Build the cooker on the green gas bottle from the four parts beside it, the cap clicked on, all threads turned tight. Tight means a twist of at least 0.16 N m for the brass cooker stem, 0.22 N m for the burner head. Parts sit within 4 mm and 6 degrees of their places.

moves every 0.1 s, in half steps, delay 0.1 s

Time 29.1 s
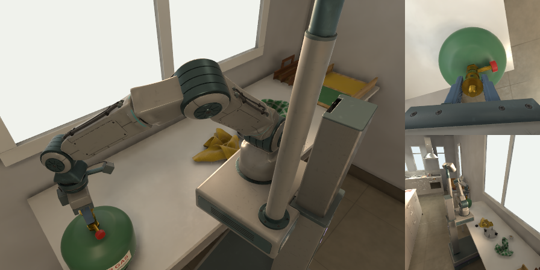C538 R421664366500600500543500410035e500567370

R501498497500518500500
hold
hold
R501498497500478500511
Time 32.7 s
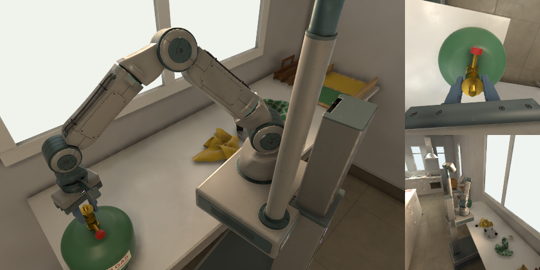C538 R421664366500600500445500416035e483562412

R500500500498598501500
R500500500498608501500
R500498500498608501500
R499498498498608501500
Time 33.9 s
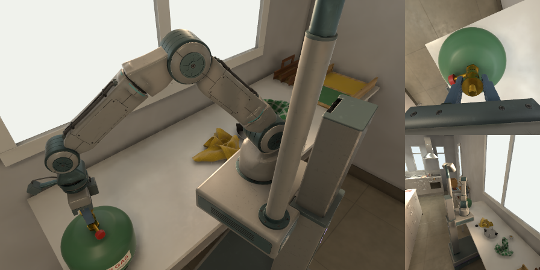C538 R421665366500600500465500594035e491560395

R496498500498608501500
R496498500498610501500e515504466
R496498500498610501500
R497498502498608501500
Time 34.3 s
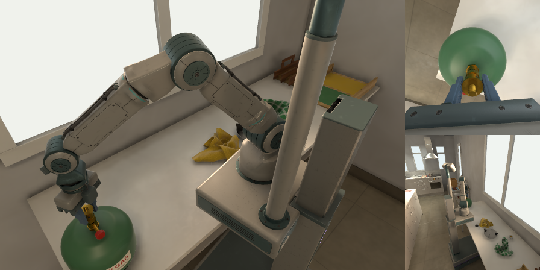C538 R421665366501600500541499591035e493561389

R497498502498608501500
R497498502498610501500
R497498502499610503500
R498498501499608503500
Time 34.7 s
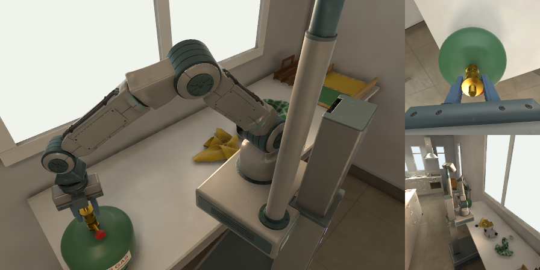C538 R421665366501600500593499536035e495562383

R498498501499608503500
R499498503499610503500e514512464
R499498503499610503500
R499498503500608500500
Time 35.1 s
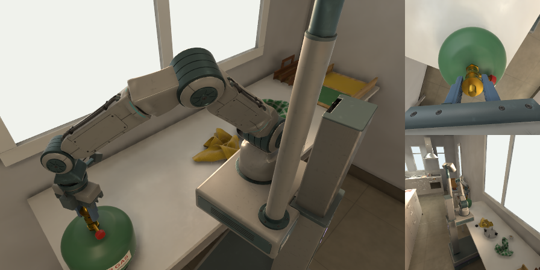C538 R421665366501600500591499459035e498564376

R501498502500606500500
R501498502500598500500
R501498502500584500500
R501498502500550500500
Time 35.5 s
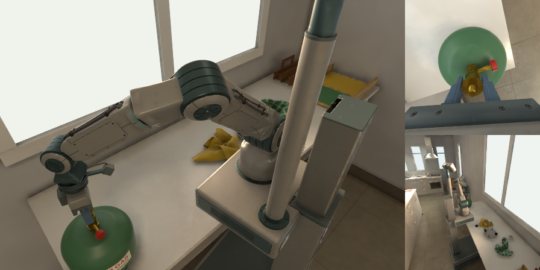C538 R421665366500600500539500408035e500567370

hold
R500498500500502500500
hold
R500498500500496500511
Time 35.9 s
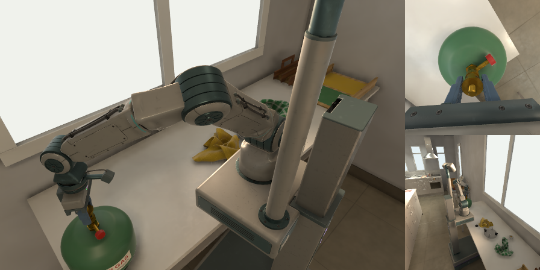C538 R421665366500600500518500402035e500569368

R500498500500478500500
R503498501500454500500
R501500502500426500500e496488516
R501500502500404500500
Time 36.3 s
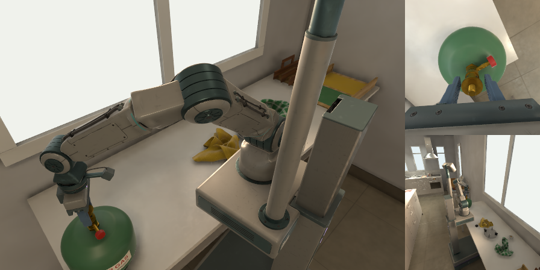C538 R421665366500600500533500406046e500568370

R500500500500392500500
R500500500501390502500
R500498500501390502500
R501500502500388500500
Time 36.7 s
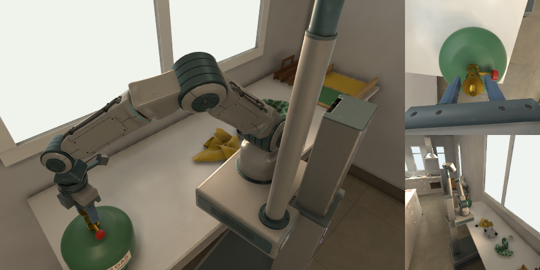C538 R421665366500600500588500452046e498564375

R501498502502388499500
R501500502502390499500
R500498500500390500500
R500500500500390500500
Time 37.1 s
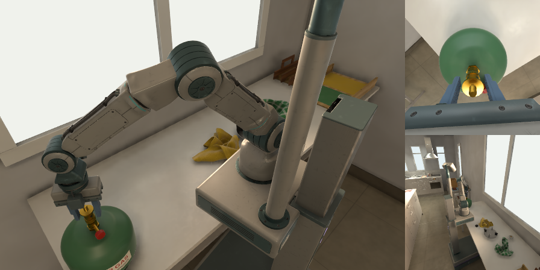C538 R421665366500600500596500530046e496562382

R500500500500390500500e492496526
R500500500500390500500
R500498500500390500500
R501498502501390502500
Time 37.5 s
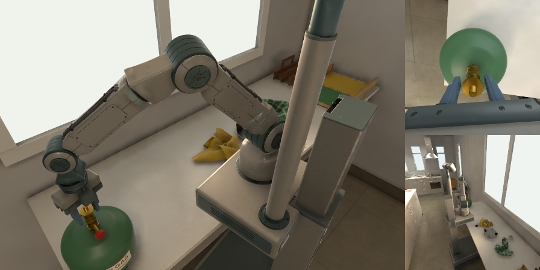C538 R421665366500600500546500589046e493561388

R501500502501390502500
R500502500502390499500
R500500500502390499500
R500500500502390499500
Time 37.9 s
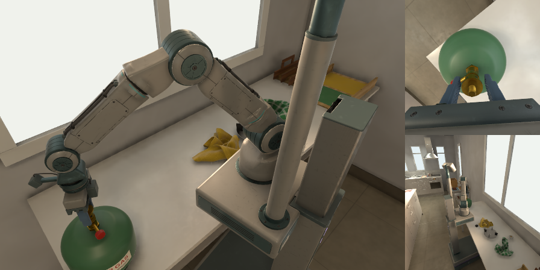C538 R421665366500600500469500595046e491560395

R501500502500390500500
R501500502500390500500
R500500500501390502500e491500524
R500500500501390502500
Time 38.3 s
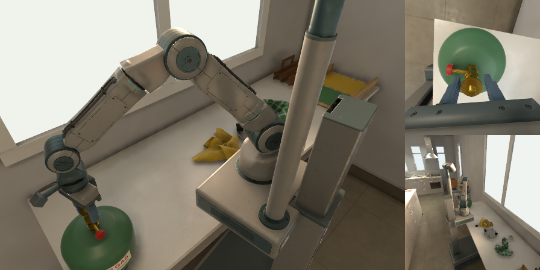C538 R421665366500600500410500544046e488560402

R500500500502390499500
R499500503502390499500
R500500500500390500500
R503500501500392500500
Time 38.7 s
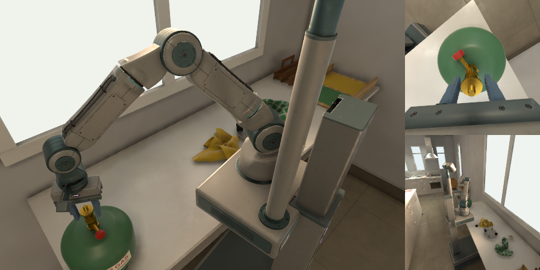C538 R421665366500600500406500467046e485561407

R501500502500410500500
R500500500500436500476
R500500500500486500500
R500500500500534500500
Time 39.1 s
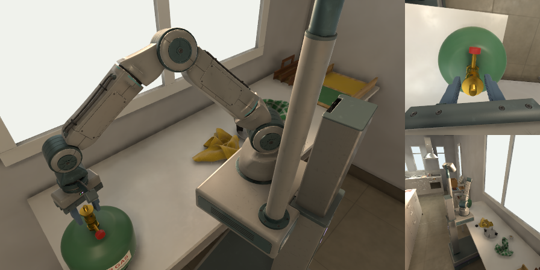C538 R421665366500600500444500417042e483563413

R500500500500576500500
R500500500500598500500e517490465
R500500500500608500500
R500500500500608500500
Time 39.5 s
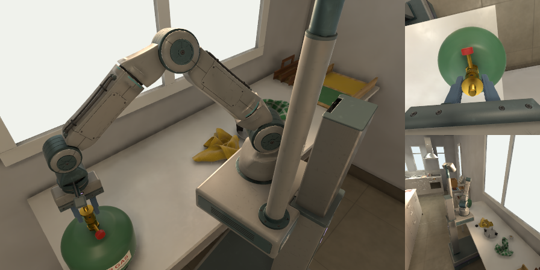C538 R421665366500600500414500448035e485561409

R499500498500608500500
R499500498500610500500
R499498498498610501500
R499498498498608501500
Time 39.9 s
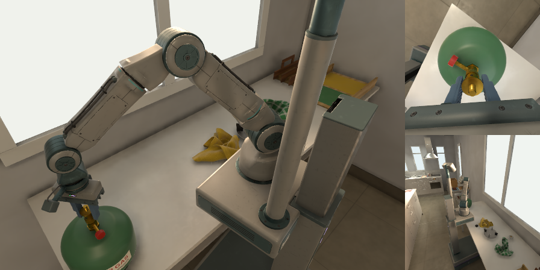C538 R421665367500600500403500524035e487560402

R497498499498608501500
R497498499498608501500
R497498499498610501500
R497498499497610499500e512504465
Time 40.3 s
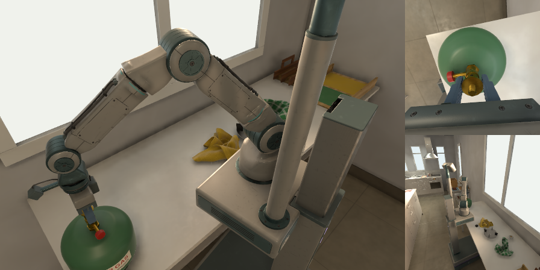C538 R421665366500600500448500585035e490560397

R497498499497608499500
R496498500498608501500
R496498500498610501500
R496498500498610501500
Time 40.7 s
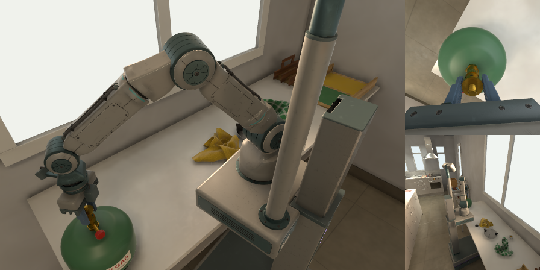C538 R421665366500600501523499597035e493560390

R496498500498608501500
R497498502498608501500
R497498502498608501500
R497498502498610501500
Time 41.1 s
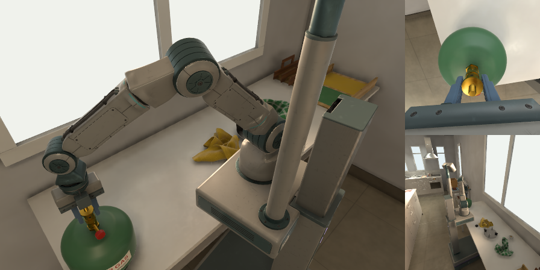C538 R421665366501600500585499553035e495562384

R498498504498610501500
R499498503499610503500e516510463
R499498503501608502500
R499498503500608500500
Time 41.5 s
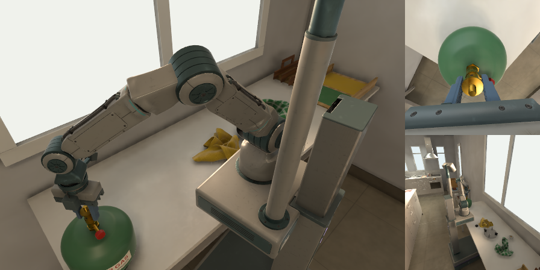C538 R421665366500600500597499477035e497564378

R499498503500608500500
R501498502500608500500
R501498502500598500500
R501498502500582500500
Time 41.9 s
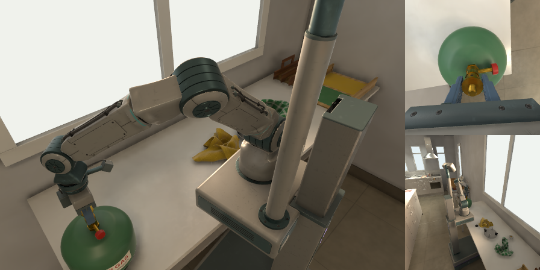C538 R421665366500600500553500415035e499567371

R503498501500550500500
R503498501500520500500
hold
hold
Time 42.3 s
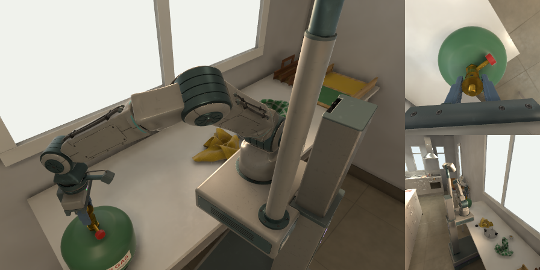C538 R421665366500600500516500401035e500569368

R503498501500478500511
R503498501500452500500e499494510
R501498502500424500500
R500500500500404500500
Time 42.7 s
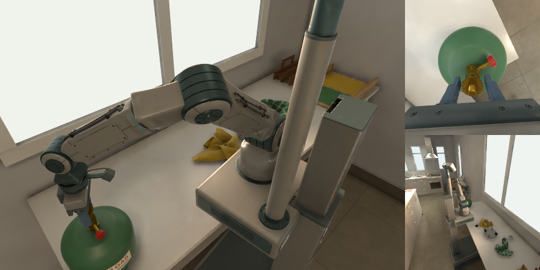C538 R421665366500600500531500405046e500568369

R500500500500394500500
R501500502501392502500
R500498500501394502500
R500498500500394500500
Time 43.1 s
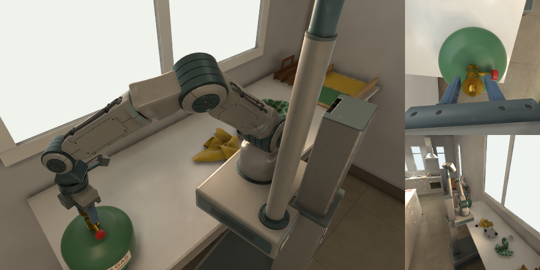C538 R421665366500600500586500449046e498565375

R500498500502392499500
R501500502502392499500
R500500500500392500500e491492524
R498500501500394500500
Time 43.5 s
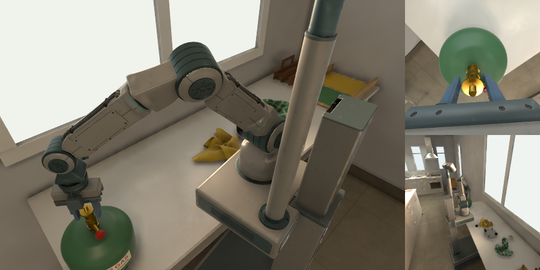C538 R421665366500600500597500524046e496562382

R500500500500394500500
R501500502501392502500
R501500502501392502500
R500500500502392499500
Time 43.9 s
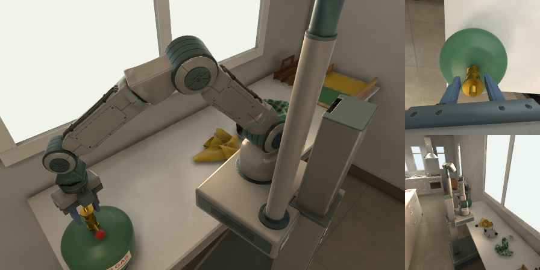C538 R421665366500600500553500585046e494561388

R500500500502394499500
R500500500502394499500
R501498502500392500500
R501500502500396500500
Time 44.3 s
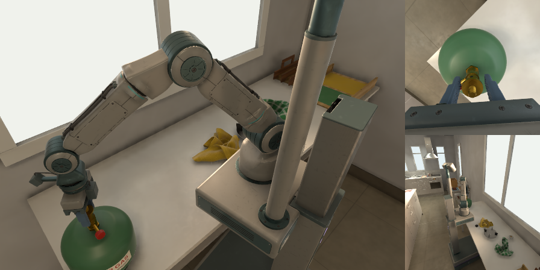C538 R421665366500600500478500598046e491560394

R501500502500412500500
R500500500500438500476
R500500500500486500500
R498500501500534500500
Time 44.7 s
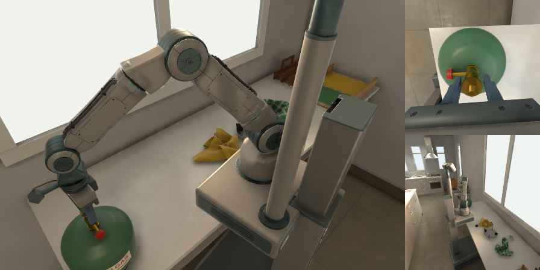C538 R421665366500600500425500566035e489560399

R498500501500574500500
R498500501500596500500e515500466
R498500501500606500500
R498500501500608500500
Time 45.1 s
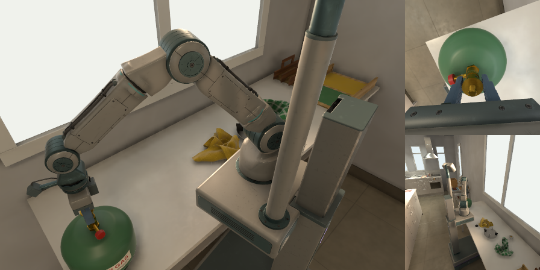C538 R421665366500600500458500591035e490560396

R498500501498608501500
R498500501498608501500
R498500501498606501500
R498500501498606501500
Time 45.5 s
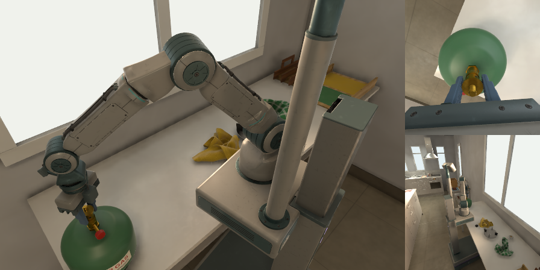C538 R421665366500600500533500594035e493560389

R498500501498606501500
R498500501498606501500
R498500501498606501500
R498500501498606501500e514510464
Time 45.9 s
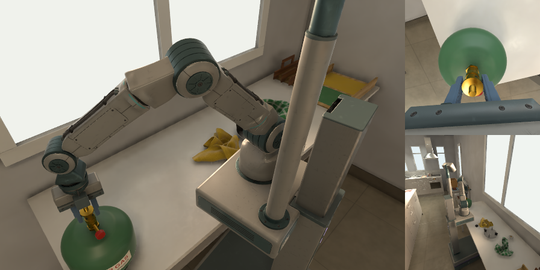C538 R421665366501600501589499546035e495562384

R498500501498606501500
R498500501499604503500
R498500501499594503500
R498500501501580502500
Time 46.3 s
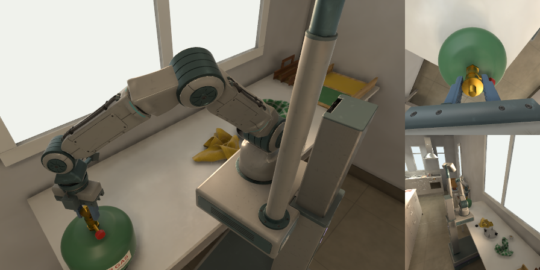C538 R421665366501600500596499473035e497564377

R498500501500564500500
R499500498500550500500
R497500499500530500500
hold
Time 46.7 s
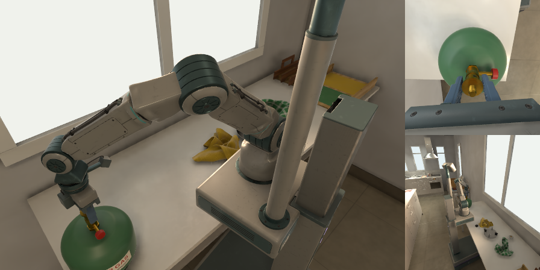C538 R421665366500600500574500432036e499566373

hold
R500500500498504501510
hold
R501500502500502500500
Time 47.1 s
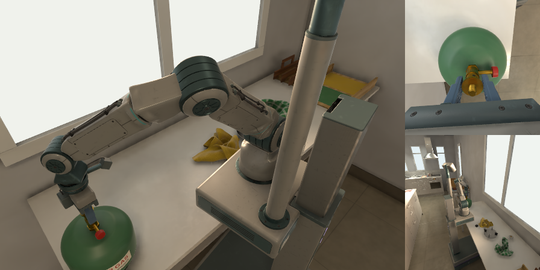C538 R421665366500600500570500429046e499566373

hold
hold
hold
R500476500
R501454502
